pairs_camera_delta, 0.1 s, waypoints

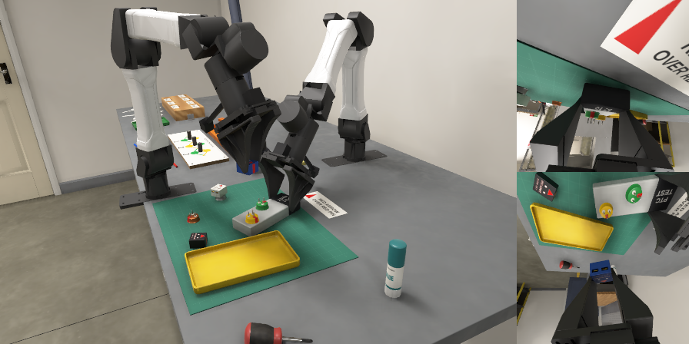R -18 -14 681, 42 91 1, 65 -31 69, 28. L 57 72 846, -43 89 -14, 70 23 -68, 60. Camera 421, -6 -92 -39

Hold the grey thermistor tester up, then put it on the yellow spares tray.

R: position x=-1 y=+0 z=+1 rotation rx=+0.2 ry=-0.2 rz=+0.1 grip=-10 | L: position x=+0 y=-1 z=+0 rotation rx=-0.1 ry=-0.3 rz=+0.3 grip=-10
